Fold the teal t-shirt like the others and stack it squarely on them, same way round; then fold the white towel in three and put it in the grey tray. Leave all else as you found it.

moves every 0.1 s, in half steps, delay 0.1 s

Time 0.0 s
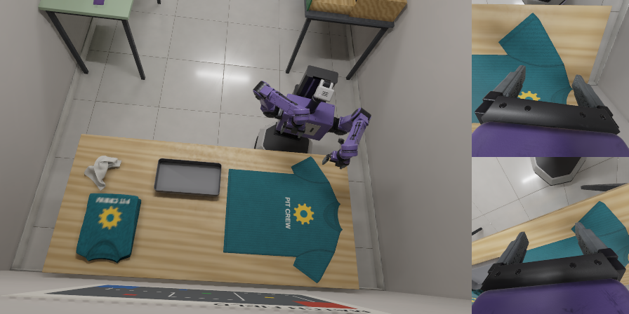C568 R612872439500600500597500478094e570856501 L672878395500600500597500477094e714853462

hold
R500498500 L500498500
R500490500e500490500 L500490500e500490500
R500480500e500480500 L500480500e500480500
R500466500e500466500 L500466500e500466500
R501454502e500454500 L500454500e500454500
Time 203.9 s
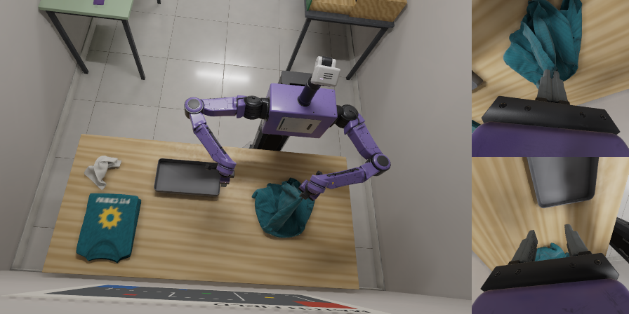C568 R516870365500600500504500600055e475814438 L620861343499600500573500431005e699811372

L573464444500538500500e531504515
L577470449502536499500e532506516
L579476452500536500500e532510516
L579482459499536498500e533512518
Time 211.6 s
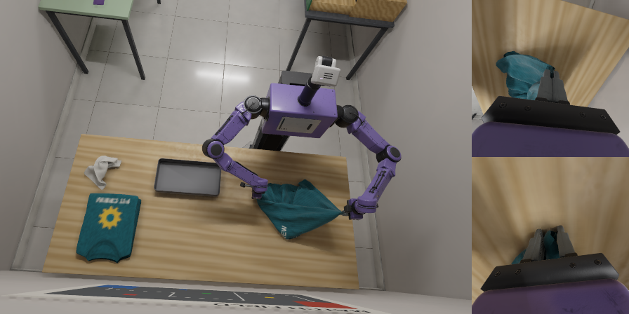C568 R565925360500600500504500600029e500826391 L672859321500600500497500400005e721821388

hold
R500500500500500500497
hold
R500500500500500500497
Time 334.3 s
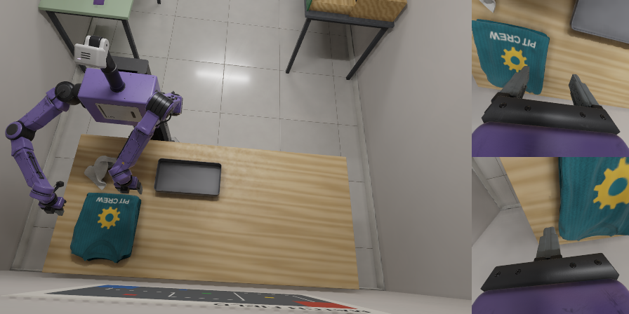C568 R315880319499597475600500496000e271831405 L402857343500599489600500496080e445755404

R524466621524500500500e469474532
R524474621524500500500e470480534
R526480620524500500500e474480532
R527484619524500500500
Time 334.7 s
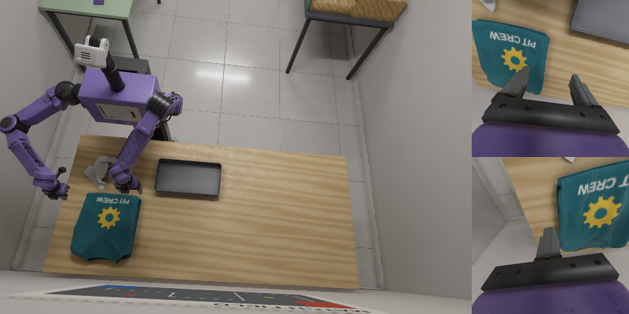C568 R320873340499599488600500496000e266826410 L402857343500599489600500497080e445755404

R532488618526500498500
R536490617526500498500
R539490618524500500500e487486517
R541492617524500500500
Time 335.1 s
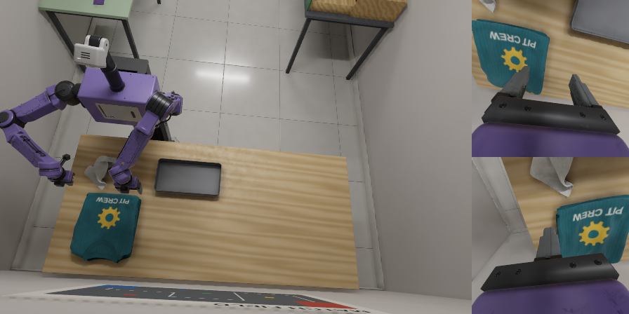C568 R324871358500600500600500496000e263823414 L402857343500599489600500497080e445754403

R540494609523500501500
R538496599522500499500
R531496579517500500500
R525498561513500498500
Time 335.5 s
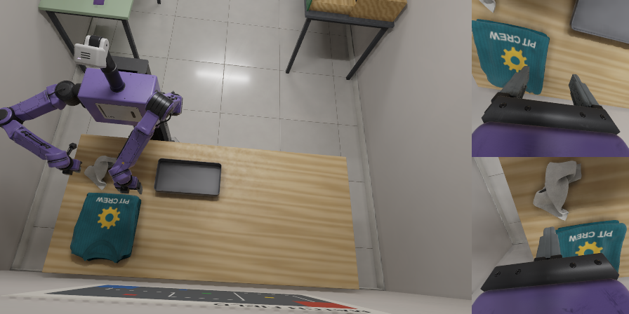C568 R330870375500599511600500496000e261821416 L402857343500599489600500496080e445755404

R516498538
R508500521504500499500
hold
hold
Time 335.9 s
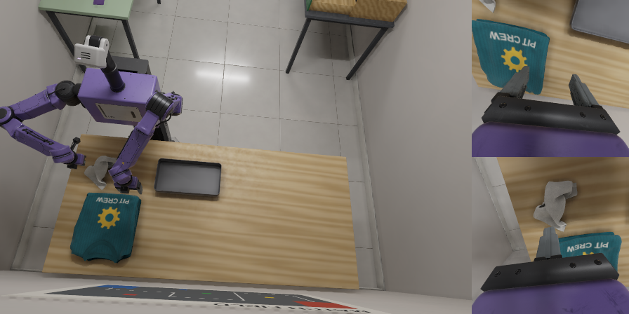C568 R333869382501599517600500496000e261820417 L402857343500599489600500497080e445755404

hold
hold
B496500503
B484500512
B468499525
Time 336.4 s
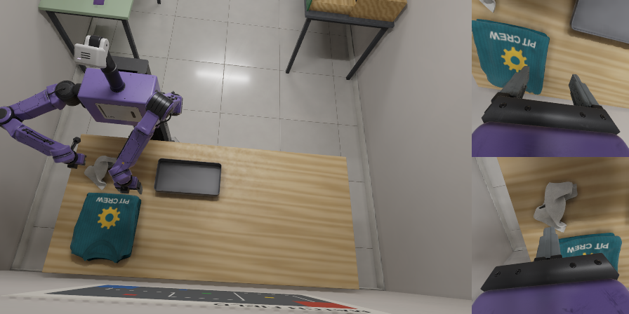C568 R334870383501599517600500496000e261820417 L403857344500599489600500497080e445755404

R503496508 L504496509 B454498537
B445498543
B443498542
B449498538
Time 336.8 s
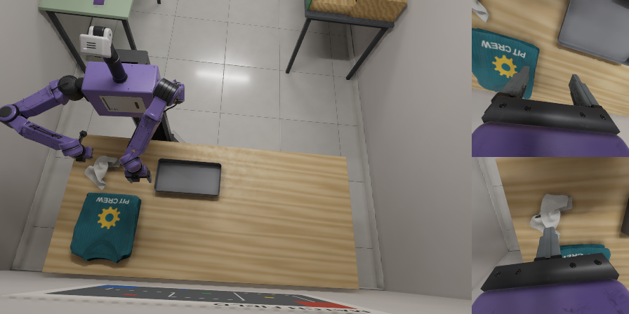C568 R342870394499598517600500505000e267820422 L414857361501599490600500505080e451755425

B461499531
B478500517
L497504490
hold
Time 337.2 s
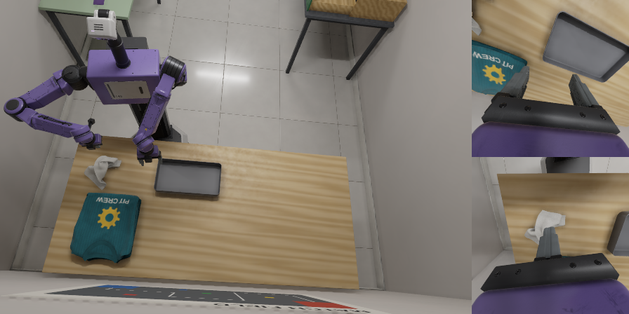C568 R348869408498599516599500513000e271820428 L423856381502599489599500514080e455754448

hold
hold
R499498506
hold
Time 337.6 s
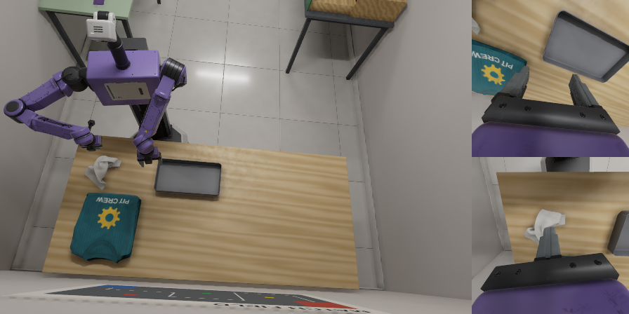C568 R348870406498598517599500514000e271820428 L423857380502599490599500514080e454755447

hold
hold
B500500499
B500500490
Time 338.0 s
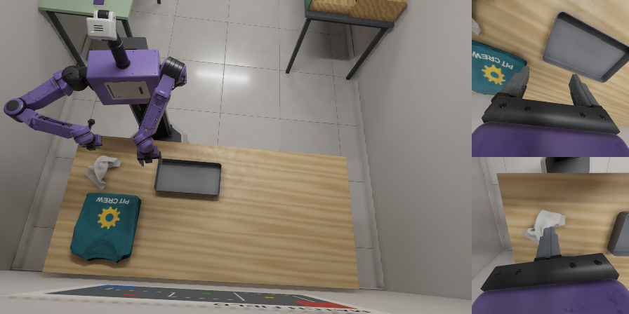C568 R348869407498599517599500514000e271820428 L423857381502599489599500514080e454754448

B500500474
B500500456
R496500501 L494500499 B500500441
B500500431
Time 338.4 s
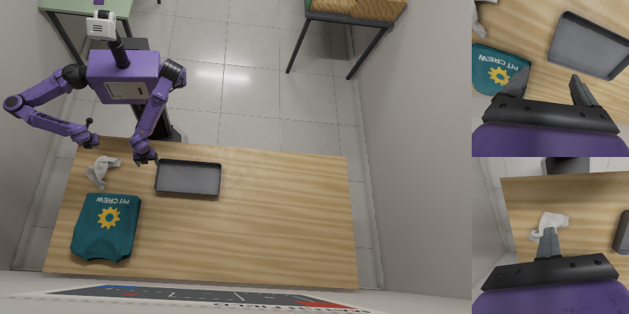C568 R343869410499599517600500508000e267820435 L416857379501599489600500508080e451754444

L494500499 B500500426
B500500427
B500500433
B500500443
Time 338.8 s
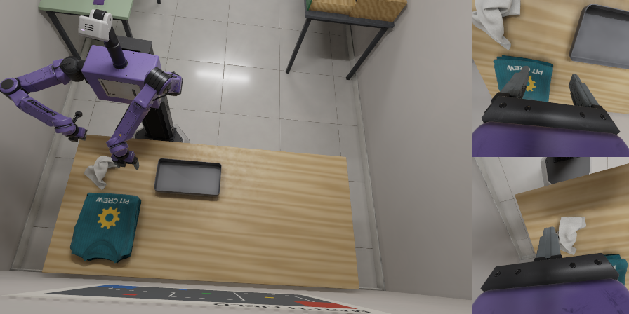C568 R328870418502599517600500491000e257820460 L394857375499599490600500491080e439755432

B500500457
L503500500 B500500475
L504500499
R503500498
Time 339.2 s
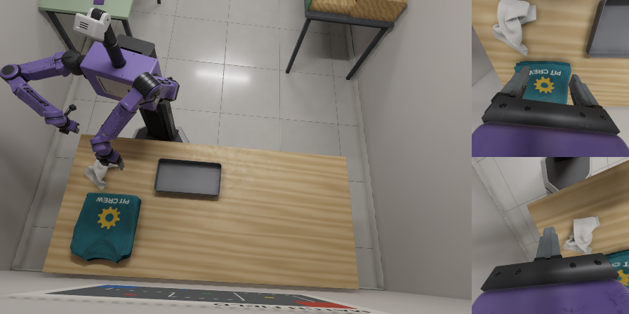C568 R316869428505599516597500475000e253820477 L375857376498599490597500476080e430755426

L506500498
hold
hold
hold
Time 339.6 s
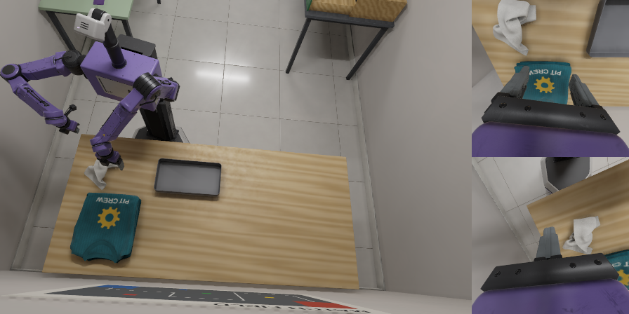C568 R317869428504599517597500475000e253820476 L376857376497599490597500476080e430755426

hold
hold
hold
Le525510480
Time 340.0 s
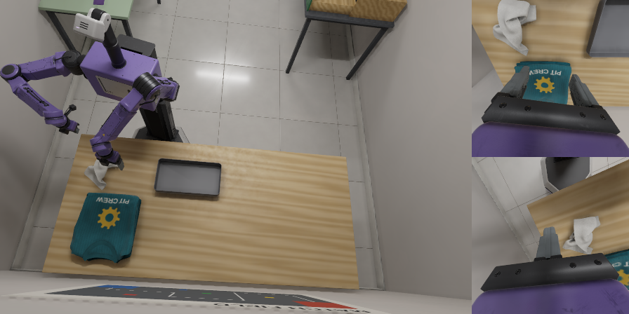C568 R317870428504599517597500475000e253820476 L376857376498599490597500476080e431755426

Le551524458
Le574540439
L502500499e583554430
Le583566427
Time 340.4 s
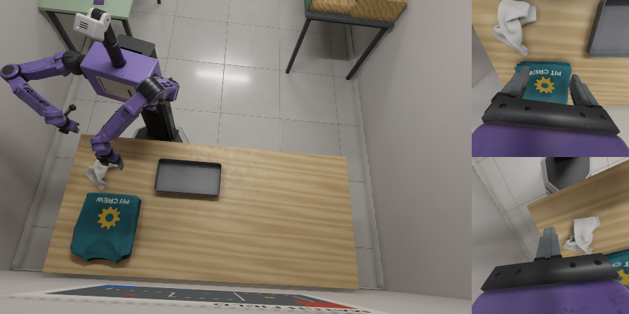C568 R317870428504599516597500475000e253820476 L376857376498599490597500476080e436757421

Le580576427
R500500500500500500540 L500500500500500500464e572582433
R496502498500496500540 L497502502e549568449
R490502493499490498540 L496508508
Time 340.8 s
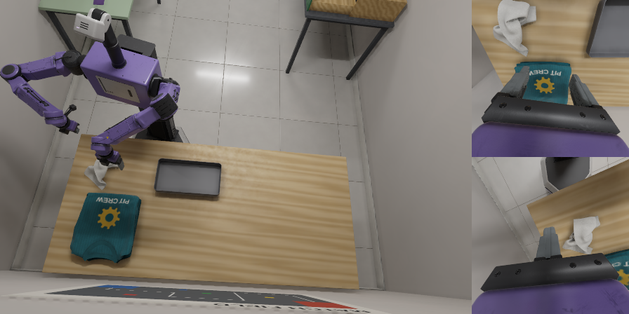C568 R317869428504599516597500475000e253820476 L376857376498599490597500476080e448768410

R482502486499482498518 L491516514502500499500
R476504480496474498500 L486524525504500499500
R470506475496466498500 L478530534
R464508472495460496500 L477534539507500500500
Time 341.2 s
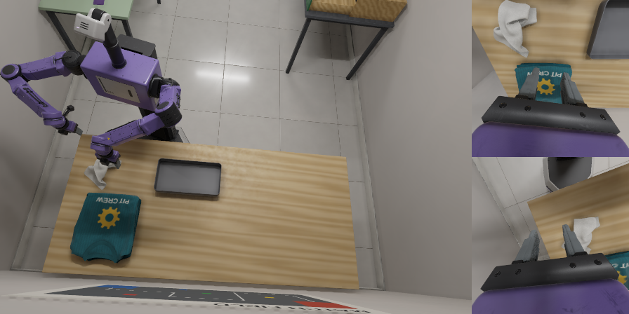C568 R315870426504599516598499483048e253820477 L375859377498600491597500476044e451773406

R464510467495456496500 L473538542507500500500
R464510467495454496500 L473540542509500499500
R465512466495452496500e502518499 L472540543e466514488
R467512465495452496500e503520498 L472542543506500498500
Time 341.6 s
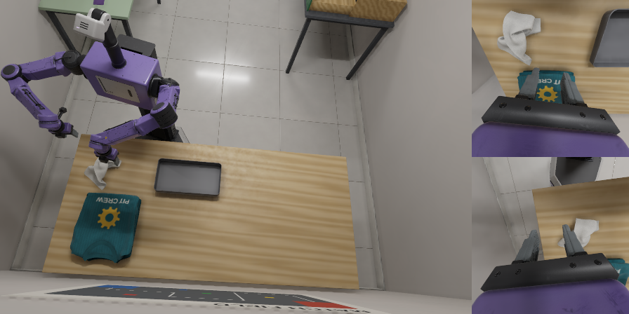C568 R309871422502599514600497505048e253822477 L371864384498600494597500476044e446774405

R471514464495452496500e504522495 L471540541506500498500
R474514464495454496500e506518491 L472542540507500500500
R477514465495454496500e506518491 L471542538507500500500
R478514464493454498500 L470542537
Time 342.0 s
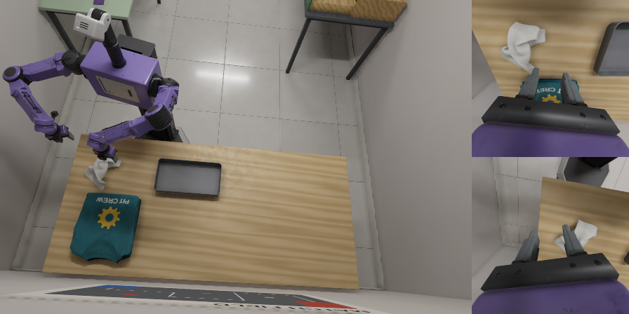C568 R305873416501599512595495530048e254825476 L367871390500600498597500476044e440776403

R481516464493454498500 L467542539
R484516465493454498500 L466542538
R484518465495454496500 L464544539
R484520465496454498500 L463544537
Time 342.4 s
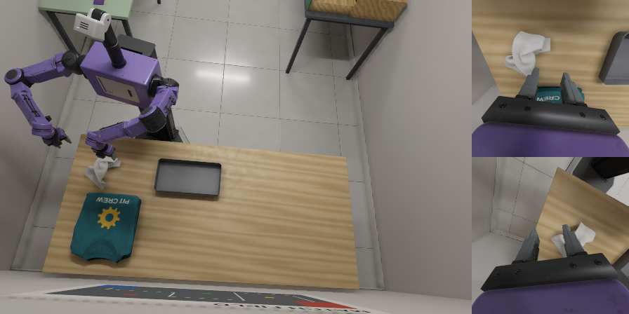C568 R301876411500600510585495553048e254827475 L362877396500600500597500476044e434779402

R486520463496454498500e509526489 L463544537
R488520464493454498500 L463544537
R488522467495454496500 L463544534e450526499
R490522465495454496500 L465544533e453528500
